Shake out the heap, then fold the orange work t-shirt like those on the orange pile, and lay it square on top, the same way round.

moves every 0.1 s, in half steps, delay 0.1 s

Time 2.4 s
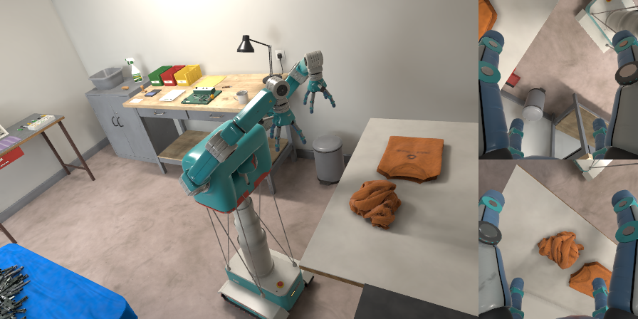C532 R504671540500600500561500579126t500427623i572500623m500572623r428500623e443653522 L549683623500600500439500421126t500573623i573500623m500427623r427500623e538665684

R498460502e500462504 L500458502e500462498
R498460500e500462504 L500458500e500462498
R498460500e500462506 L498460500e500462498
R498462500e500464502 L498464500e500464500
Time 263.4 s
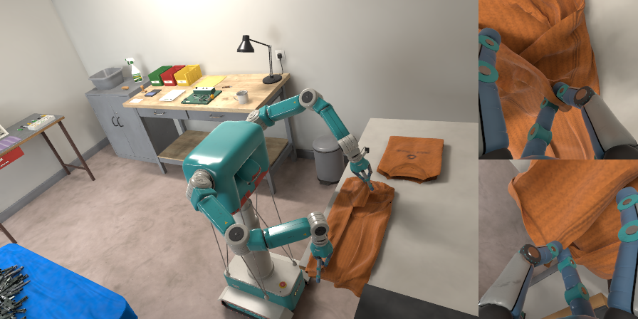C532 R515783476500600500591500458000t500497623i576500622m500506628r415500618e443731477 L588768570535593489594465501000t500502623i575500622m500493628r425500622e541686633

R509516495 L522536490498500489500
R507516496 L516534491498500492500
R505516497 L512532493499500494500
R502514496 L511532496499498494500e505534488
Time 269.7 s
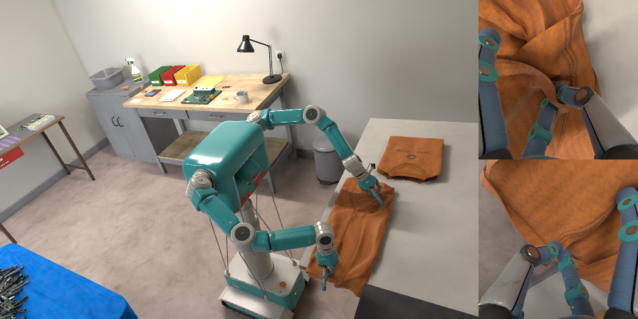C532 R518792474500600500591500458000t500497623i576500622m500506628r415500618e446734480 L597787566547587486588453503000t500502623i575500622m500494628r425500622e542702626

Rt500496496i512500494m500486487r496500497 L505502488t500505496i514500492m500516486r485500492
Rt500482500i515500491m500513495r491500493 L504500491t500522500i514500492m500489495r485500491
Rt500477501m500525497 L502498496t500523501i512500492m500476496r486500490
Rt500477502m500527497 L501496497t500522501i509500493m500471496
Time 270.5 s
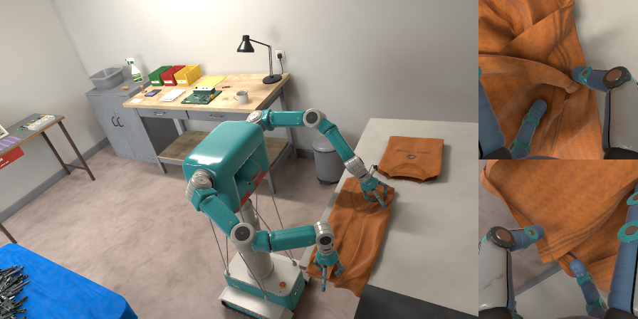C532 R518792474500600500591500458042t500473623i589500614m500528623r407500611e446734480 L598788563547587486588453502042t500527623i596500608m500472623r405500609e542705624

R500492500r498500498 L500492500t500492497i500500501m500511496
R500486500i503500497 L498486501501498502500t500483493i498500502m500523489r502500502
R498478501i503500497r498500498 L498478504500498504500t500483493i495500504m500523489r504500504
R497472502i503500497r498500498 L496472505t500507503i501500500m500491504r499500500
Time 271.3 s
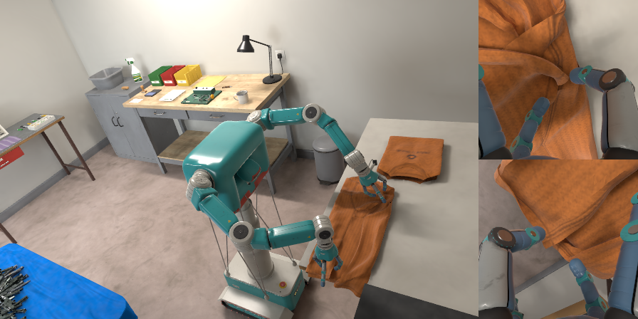C532 R518783474500600500591500458041t500473623i592500612m500527623r410500614e445730479 L597779564544589487590456505038t500526623i596500609m500475623r403500608e542698627

R498464501 L494464506501498502500
R498468501 L493468504502498503500
R498480501 L493482504
L497492502498500501500
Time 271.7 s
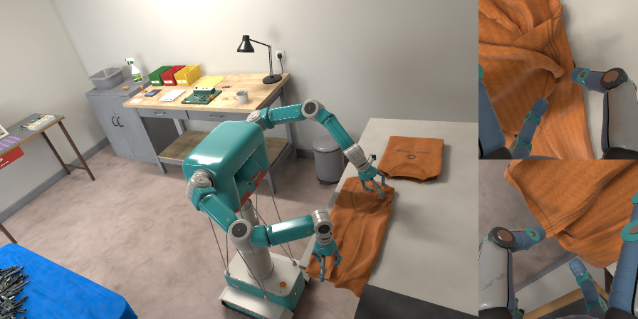C532 R518777474500600500591500458041t500473623i592500612m500527623r410500614e445728478 L596773565543590488591458505038t500526623i596500608m500474623r403500608e542694628

hold
hold
R498488501500492500500t500498500m500502500 L498488504499494503500t500503500m500497500
R499480503500486500500 L495480508496486505500
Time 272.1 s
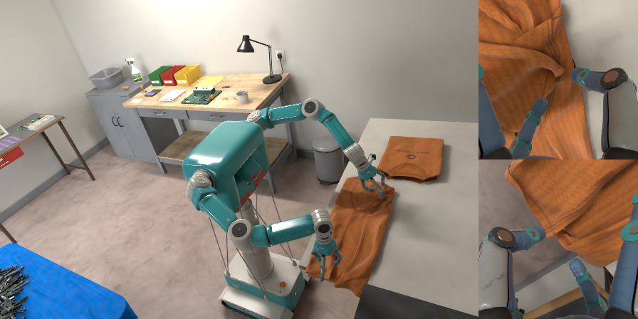C532 R518777474500600500592500460041t500473623i592500612m500527623r410500614e446727478 L595773565542590488591459507040t500527623i596500608m500474623r403500608e542694629

R499474505500484500500t500498500 L495476512494482506500
R499476510500482500500 L495478515495482508500
R498476513500482500500 L496478516495482508500
R498476513500482500500 L497476518494484506500
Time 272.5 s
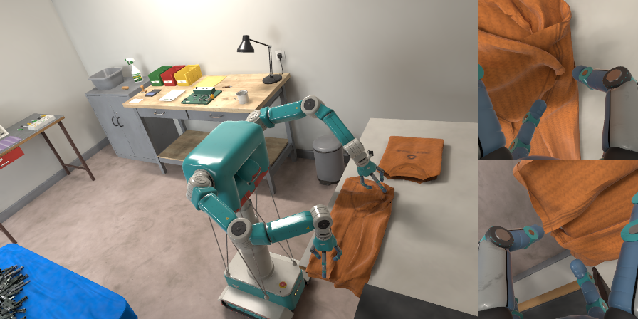C532 R518772476500600500596500472045t500471623i592500612m500529623r410500614e446725478 L595768568539592490591464521044t500529623i596500608m500471623r403500608e542691631

R497476515500484500500 L496476521492484507500
R497478518500484500500e501486497 L496478525493482509500
R499480522500482500500 L499480526495482508500
R499478522500484500500 L497478527495484508500
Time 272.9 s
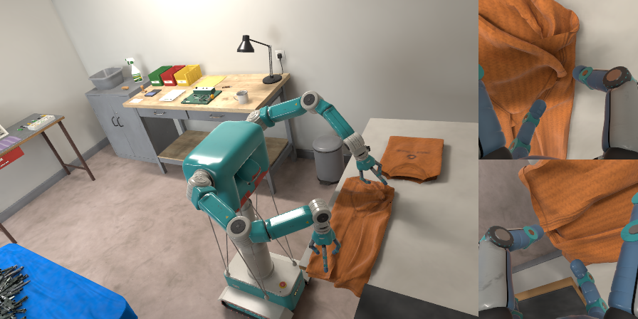C532 R518768480500600500599500485045t500471623i592500612m500529623r410500614e446723477 L594765573535593490589470534044t500529623i596500608m500471623r403500608e543687636

R498478524500484500500 L499478531494484506500
R497478527500484500500 L499480533494484506500
R497480530500482500500 L500482535495482508500
R498482532500482500500 L501480537495482508500
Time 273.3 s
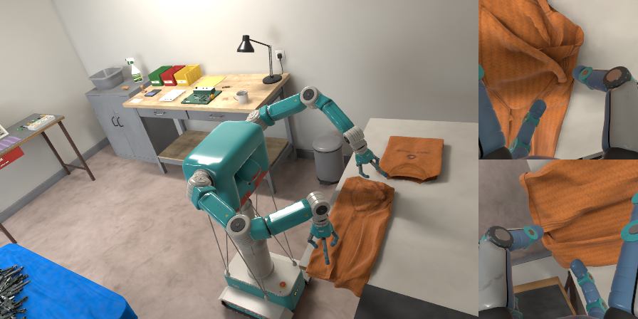C532 R518764485500600500600500498045t500471623i592500612m500529623r410500614e446721477 L594761580532594490585476547044t500529623i596500608m500471623r403500608e544684643

R498482532500484500500 L500480539494484506500
R497480534500484500500 L499482542494484506500
R498480536500482500500 L500484544495482508500
R499482538500482500500 L503484545495482508500e497486534
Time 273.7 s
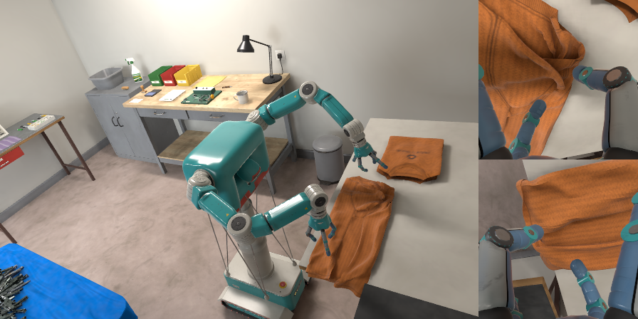C532 R518761491500600500600500509045t500471623i592500612m500529623r410500614e447721478 L594758588529595490580482557044t500529623i596500608m500471623r403500608e544681649

R497484539500484500500 L501484546494484506500e495482535
R497486541500484500500 L501484548494484506500e497488541
R497484541500482500500e508482505 L502484550495484508500e498492543
R498486543500482500500e506474503 L502486550495482508500
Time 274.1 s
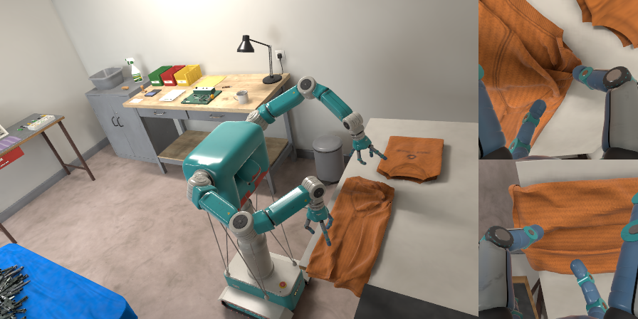C532 R518758501500600500597500524045t500471623i592500612m500529623r410500614e450718479 L595755599524596489572490568044t500529623i596500608m500471623r403500608e543678660

R499486542500484500500e511480507 L502486550495482508500
R497490541500486500500 L502490550494484506500
R497492527500490500500 L500492532
L500496512498496501500
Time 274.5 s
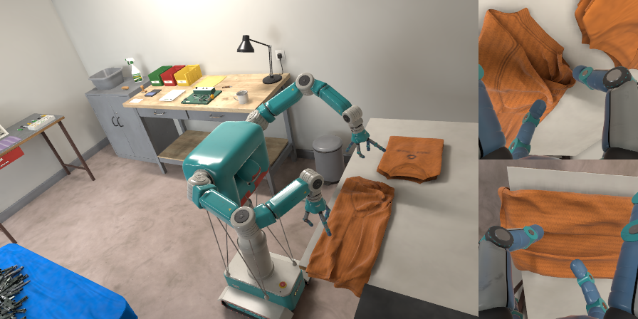C532 R518756509500600500594500533045t500471623i592500612m500529623r410500614e452716481 L595754608522597488564495576044t500529623i596500608m500471623r403500608e542677668

L497496499501500502500
hold
L498498501
hold
B500500504
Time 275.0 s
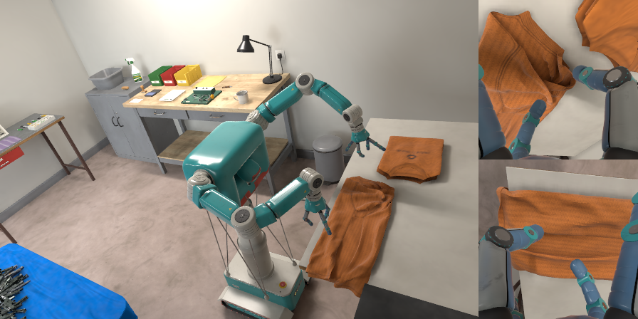C532 R518756509500600500594500534045t500471623i592500612m500529623r410500614e452716481 L595754608521597488564496576044t500529623i596500608m500471623r403500608e542677668

B501500510
B502500519
B503501528
R499496503 L497496504 B503502535
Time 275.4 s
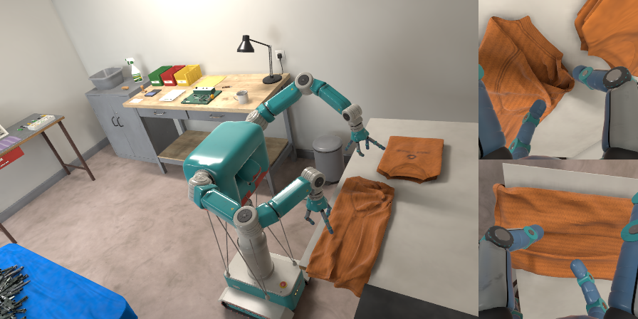C532 R521756511500600500593500537045t500471623i592500612m500529623r410500614e458716481 L595754614521597489562495579044t500529623i596500608m500471623r403500608e539677672

B504503541
L499498503 B505505546
R501498502 B506506550
B506508555
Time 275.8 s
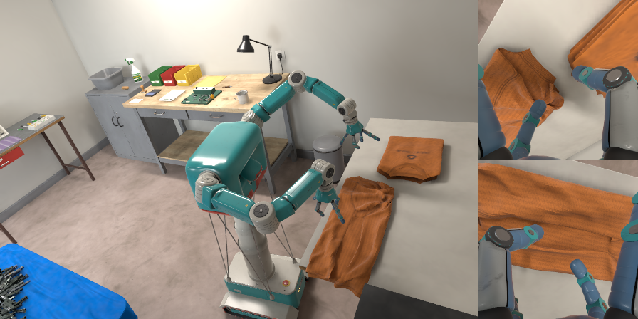C532 R532756521500600500588500548045t500471623i592500612m500529623r410500614e472716483 L594753631523597491552495585044t500529623i596500608m500471623r403500608e533677682

B507510556
L498496501 B508513562
B508515563
R500498502 B509518567
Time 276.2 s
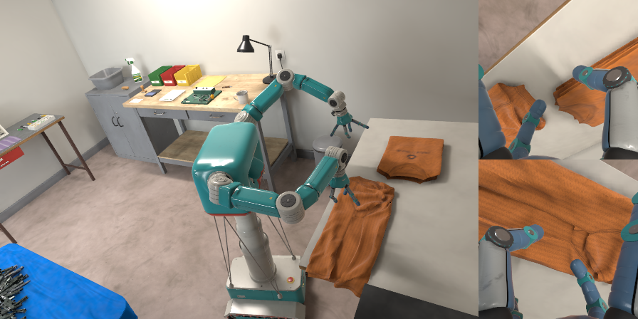C532 R551756543500600500575500566045t500471623i592500612m500529623r410500614e504716494 L586753664524597497532495595044t500529623i596500608m500471623r403500608e513677702

L498496500 B511521568
B512524566
B513526562
B513529561
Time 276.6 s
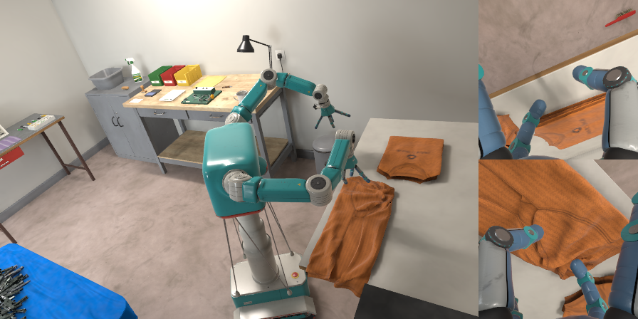C532 R566756573500600500556500583045t500471623i592500612m500529623r410500614e534716514 L569754699524597503506496600044t500529623i596500608m500471623r403500608e488677717

B513532559
B512534558
B512537557
B511540554
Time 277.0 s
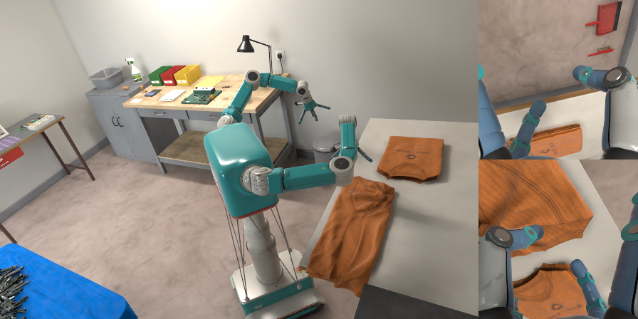C532 R575756604500600500534500594045t500471623i592500612m500529623r410500614e557716538 L547754727523597509482495598044t500529623i596500608m500471623r403500608e465677724

B510543552
B510545549
B510548544
L500498500 B508550540
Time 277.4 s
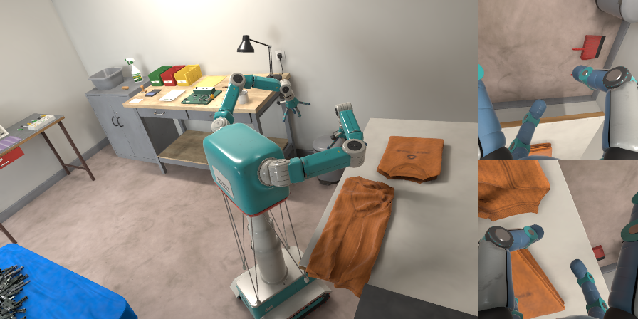C532 R577756632500600500513500599045t500471623i592500612m500529623r410500614e573716564 L523753746520597513461495592044t500529623i596500608m500471623r403500608e444677727

B507552533
B506555525
B504557520
L500498500 B503558514
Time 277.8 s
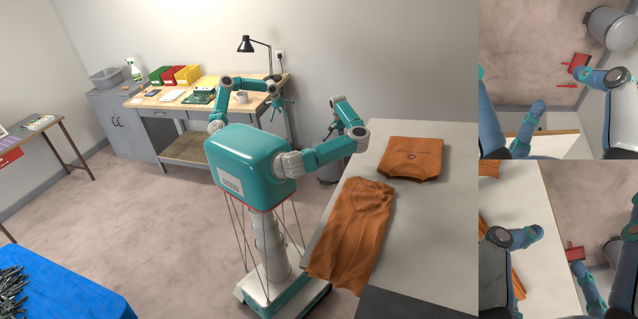C532 R575756654500600500497500600045t500471623i592500612m500529623r410500614e582716584 L504753758518597516447495585044t500529623i596500608m500471623r403500608e429677726

B502560507
B501561499
R499496496 L500496497 B499562492
B498563485
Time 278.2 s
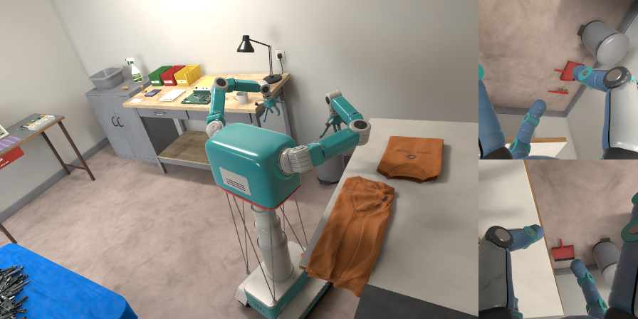C532 R573756664500600500489500599045t500471623i592500612m500529623r410500614e585716592 L494754763517597518441496581044t500529623i596500608m500471623r403500608e425677725

B502563489
B512562498
B526562486
B537561481
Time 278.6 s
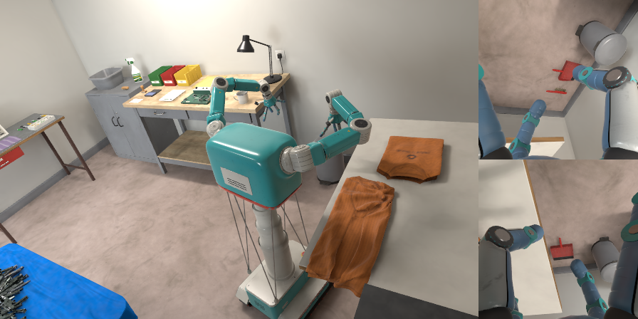C532 R575755668501600500489500599045t500471623i592500612m500529623r410500614e590716600 L496753766517597518440496580044t500529623i596500608m500471623r403500608e428677730

L508500500 B546560479
B554559478
B558558477
B559557477
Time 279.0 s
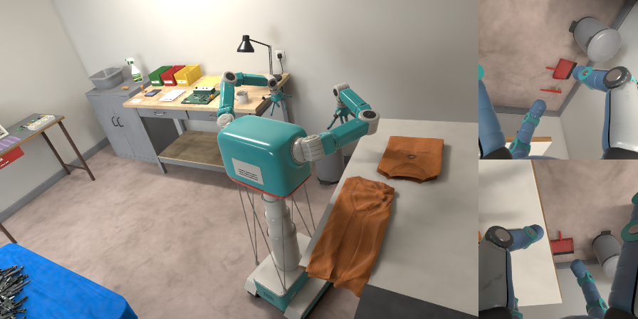C532 R591756685500600500488500599045t500471623i592500612m500529623r410500614e607716618 L512753783517597518440495580044t500529623i596500608m500471623r403500608e445677748

B557555477
B553555477
R497496497 B545554476
B535553476
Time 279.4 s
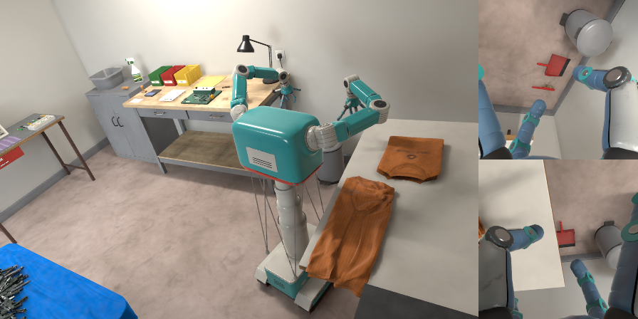C532 R609756704500600500488500599045t500471623i592500612m500529623r410500614e623716635 L529754802516597518440495580044t500529623i596500608m500471623r403500608e461677765

B523553476
B510553476
B502553473
L499494493 B498553471
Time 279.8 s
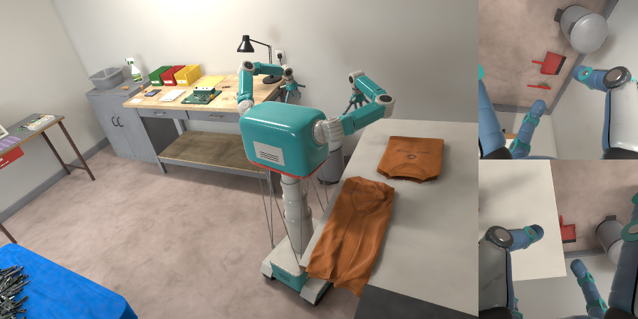C532 R615756710500600499489501599045t500471623i592500612m500529623r410500614e628716639 L536754808516597518440496580044t500529623i596500608m500471623r403500608e466677770

R500498497 B497551473
B497550481
B497549477
B498549461
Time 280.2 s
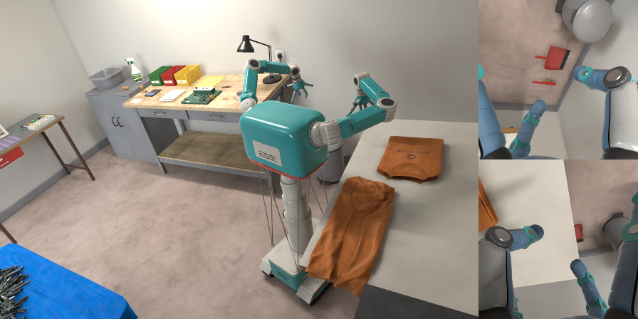C532 R619756701500600500496500600045t500471623i592500612m500529623r410500614e626716628 L548754806518597516447495584044t500529623i596500608m500471623r403500608e478677774

B498547459
B499545458
B500543446
R500498497 L501496498 B500542438
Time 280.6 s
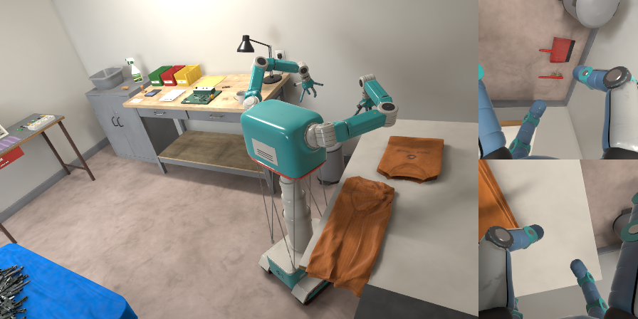C532 R625756687500600500509500600045t500471623i592500612m500529623r410500614e622716613 L567754800520597514458496590044t500529623i596500608m500471623r403500608e494677777

B500539434
L501498498 B501536434
R497496501 B502534431
L500498500 B503531423
